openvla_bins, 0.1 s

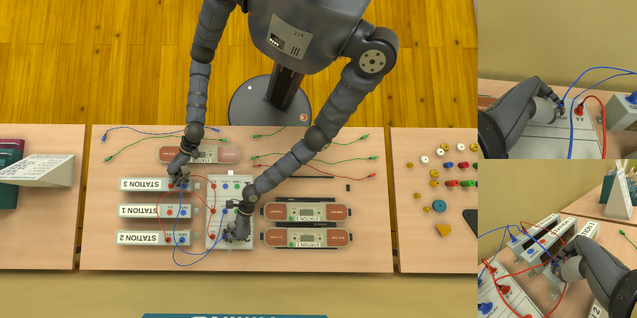R -217 97 1147, 20 78 59, -94 32 -11, 0, tips 15 39 124, 17 59 126, 6 45 63, -10 43 55, -22 42 51. L -53 309 1164, -63 44 64, -32 -90 29, 0, tips 17 -38 124, 16 -58 126, 7 -45 62, -10 -43 55, -22 -42 50. Base. Camera 1261, 0 -15 -99

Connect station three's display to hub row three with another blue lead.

128 128 130 127 127 128 0 128 128 128 128 128 128 128 128 128 128 128 128 128 128 128 128 128 130 126 129 128 0 128 128 128 128 128 128 128 128 128 128 128 128 128 128 128 128 128 128
